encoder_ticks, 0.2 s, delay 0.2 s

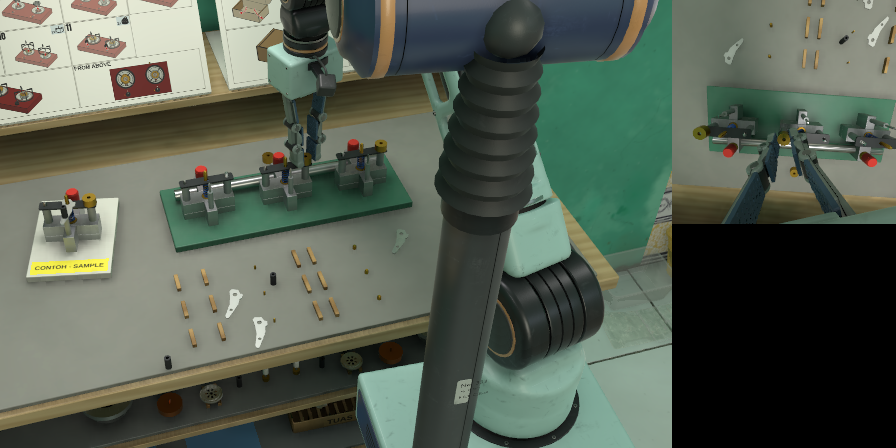R joints -15 35 -4 88 3 57 168, 561 123 105, -1 0 -100, -39 92 0, 19. Torso joints 300. Camera -565 379 979, 72 -20 -66, -24 -97 2
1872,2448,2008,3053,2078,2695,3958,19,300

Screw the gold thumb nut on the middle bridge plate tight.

1946,2448,2111,3054,2009,2695,3513,34,300
